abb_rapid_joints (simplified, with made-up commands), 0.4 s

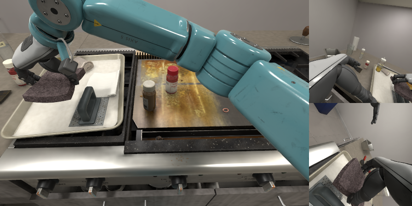R joints 104 -1 -69 77 -111 70 172, 571 136 143, 35 -3 -93, 20 98 4, 77, tips 15 0 124, 21 93 125, 4 92 125. L joints -2 60 67 131 91 -78 73, 424 390 234, 46 -72 -52, -85 -53 -2, 96, tips 15 12 123, 21 -106 124, 4 -106 125. Torso joints 182. Camera 204 -21 377, 69 -18 -70, -25 -97 0
T_ROB_R: MoveAbsJ [104.5,-0.5,-68.7,77.5,-111.2,70.1,171.9], v10, fine, tool0;
T_ROB_R: g_MoveTo 76.9;
T_ROB_R: Set_thumb [14.9,0.2,124.1];
T_ROB_R: Set_index [21.3,92.6,125.3];
T_ROB_R: Set_middle [4.4,91.5,125.2];
T_ROB_L: MoveAbsJ [-2.1,60.0,67.5,131.1,91.3,-78.4,72.8], v10, fine, tool0;
T_ROB_L: g_MoveTo 96.0;
T_ROB_L: Set_thumb [15.1,11.9,123.1];
T_ROB_L: Set_index [21.2,-105.6,124.3];
T_ROB_L: Set_middle [4.1,-106.1,125.3];
Set_torso [182.0];

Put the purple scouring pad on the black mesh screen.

T_ROB_R: MoveAbsJ [106.0,13.3,-63.4,88.5,-106.0,76.7,171.4], v300, fine, tool0;
T_ROB_R: g_MoveTo 73.4;
T_ROB_R: Set_thumb [14.8,2.4,124.4];
T_ROB_R: Set_index [21.2,90.0,125.7];
T_ROB_R: Set_middle [4.4,91.7,125.2];
T_ROB_L: MoveAbsJ [-2.1,60.0,67.5,131.1,91.3,-78.4,72.9], v10, fine, tool0;
